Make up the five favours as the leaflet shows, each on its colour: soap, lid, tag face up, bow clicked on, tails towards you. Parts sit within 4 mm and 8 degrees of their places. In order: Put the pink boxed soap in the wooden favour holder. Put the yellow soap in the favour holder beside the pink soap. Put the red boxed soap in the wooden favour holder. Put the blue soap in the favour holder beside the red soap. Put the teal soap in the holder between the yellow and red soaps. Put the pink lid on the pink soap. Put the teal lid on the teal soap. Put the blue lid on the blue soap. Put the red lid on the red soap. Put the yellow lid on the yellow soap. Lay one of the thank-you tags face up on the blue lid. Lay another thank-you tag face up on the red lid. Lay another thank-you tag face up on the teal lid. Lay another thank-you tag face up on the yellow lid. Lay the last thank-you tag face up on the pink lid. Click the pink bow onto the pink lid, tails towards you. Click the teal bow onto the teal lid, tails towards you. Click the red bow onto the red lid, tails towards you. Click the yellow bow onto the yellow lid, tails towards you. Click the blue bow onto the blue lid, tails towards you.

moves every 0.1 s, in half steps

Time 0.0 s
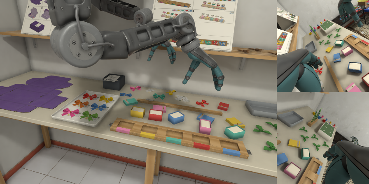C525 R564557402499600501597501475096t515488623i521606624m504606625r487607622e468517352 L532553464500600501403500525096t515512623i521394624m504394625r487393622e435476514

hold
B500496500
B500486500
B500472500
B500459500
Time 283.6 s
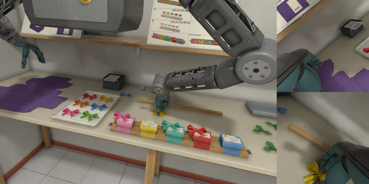C525 R535615444500600500535500594035t515522624i524572625m506571625r490540566e585525364 L364568474500600500463500407096t515512623i521394624m504394625r487393622e378516367

hold
Rt500503500i500497500m500497500
Rt500505500i500496500m500496500
Ri500496500m500496500
Rt500504500i500496500m500496500
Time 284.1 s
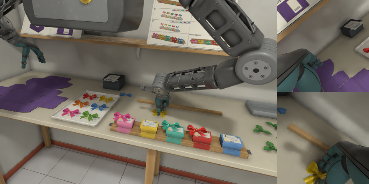C525 R535615444500600500535500594027t515526624i524568625m506567625r490540566e585525364 L364568474500600500463500407096t515512623i521394624m504394625r487393622e378516367

Rt500504500i500496500m500496500
Rt500504500i500496500m500496500
Rt500504500i500496500m500496500
Rt500504500i500496500m500496500
Rt500504500i500496500m500496500
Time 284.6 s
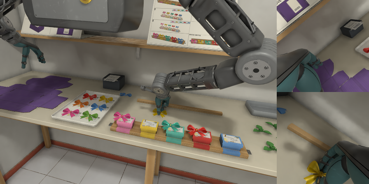C525 R535615444500600500535500594016t515531624i524562625m506562625r490540566e585525364 L364568474500600500463500407096t515512623i521394624m504394625r487393622e378516367

Rt500504500i500496500m500496500
Rt500505500i500496500m501500500
Rt500505500i500501500m500501500
Rt500506500i500501500
Rt500507500
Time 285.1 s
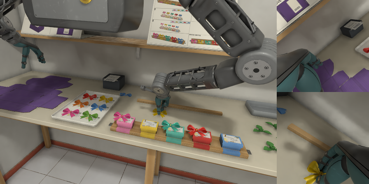C525 R535615444500600500535500594013t515534625i524562626m506562626r490540566e585525364 L364568474500600500463500407096t515512623i521394624m504394625r487393622e378516367

Rt500508499
Rt500509499
Rt500509497i499496499m500496499
Rt501515495i499493498m500493498r500500497
Rt502520492i499490497m500490496
Rr500500497
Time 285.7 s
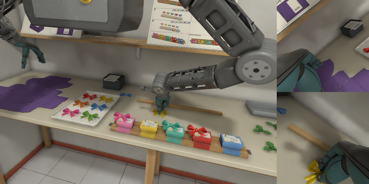C525 R535615444500600500535500594008t515538625i524561626m507561626r490540564e585525364 L364568474500600500464500407096t515512623i521394624m504394625r487393622e378516367

Rt502519493i499490497m499491496r500500497
Ri498490497r500500497
hold
R500502500r500500497
hold
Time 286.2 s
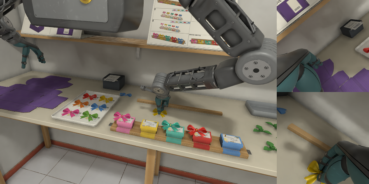C525 R535615444500600500535500594008t515538625i523561626m506561625r490540560e585525364 L364568474500600500463500407096t515512623i521394624m504394625r487393622e378516367

hold
Rr500501498
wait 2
R498492497r500501499
R495478492
R488466477500498500500
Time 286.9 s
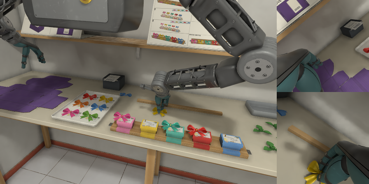C525 R534613444500600500535500594007t515538625i523561626m506561625r490542556e585524363 L364568474500600500464500407096t515512623i521394624m504394625r487393622e378516367

R478462462500496500500r500501499
R469460444500494500500
R463458434500494500500e513470475
R458456427500494500500
R457458425500494500500
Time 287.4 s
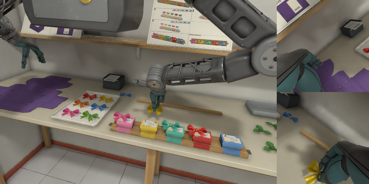C525 R525600427500600500530500595007t515538625i523561626m506561625r490543556e588517357 L364568474500600500463500407096t515512623i521394624m504394625r487393622e378516367

R456472424500492500500
R457488425500492500500
R465500437500494500500
R470502448498496501500
R476502463498496501500
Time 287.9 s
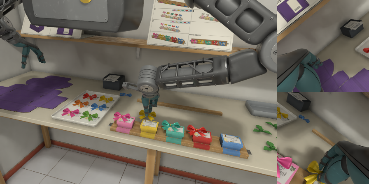C525 R516598411500600500525500597007t515538625i523561626m506561625r490543556e586515350 L364568474500600500464500407096t515512623i521394624m504394625r487393622e378516367

R485502476
R493502488
hold
hold
hold
R501504497497504499500
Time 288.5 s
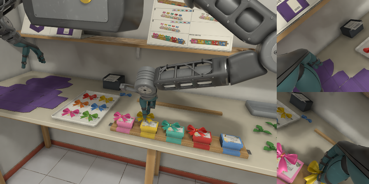C525 R514598408500600499524501597007t515538625i523561626m506561625r490543556e585515348 L364568474500600500464500407096t515512623i521394624m504394625r487393622e378516367

R500508496494506499500
R498510497493508500500
R499510498494506499500
R500510500
R500510500
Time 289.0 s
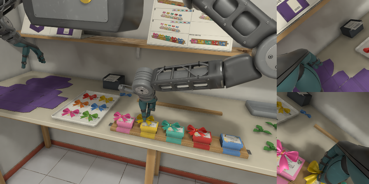C525 R514601407501600495529505596007t515538625i523561626m506561625r490543556e583517348 L364568474500600500464500407096t515512623i521394624m504394625r487393622e378516367

R500510500
R500508500e503504508
R500506500
hold
R500500500
hold
